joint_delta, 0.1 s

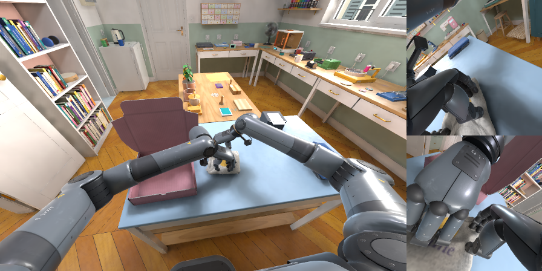R joints 39 57 -43 98 90 -61 -39, 577 -170 34, 0 1 -100, 28 96 1, 33, tips 17 22 124, 26 72 124, 6 72 124, -15 72 121. L joints 57 22 -64 95 72 -59 -17, 473 -160 37, -2 -1 -100, 3 100 -1, 33, tips 17 -22 123, 26 -72 125, 6 -72 125, -15 -72 121. Torso joints 579. Base. Head -9 43. Camera 132 -13 580, 72 -11 -68, -15 -99 0

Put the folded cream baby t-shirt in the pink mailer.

R500487491491489507499499t500500500i500500500m500500500r500500500 L490504496497498507489501t500500500i500500500r500500500 B500500500 E499500
